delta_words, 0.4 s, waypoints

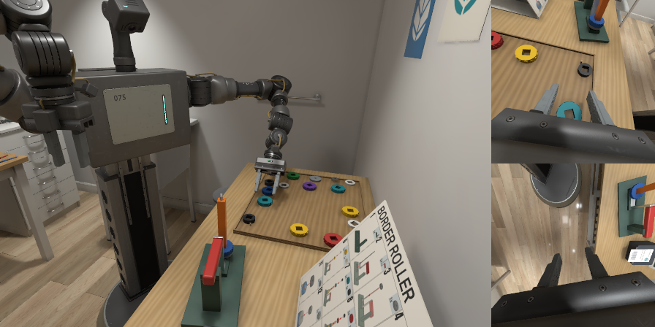R -363 224 527, 0 100 0, 100 0 -7, 45. L 76 478 865, -22 68 -70, -95 0 30, 55. Camera 1377, 0 40 92, 100 -1 0

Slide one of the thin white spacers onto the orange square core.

R right 0 tipaway 0 L right 53 up 2 away 92 cw 4 close 3
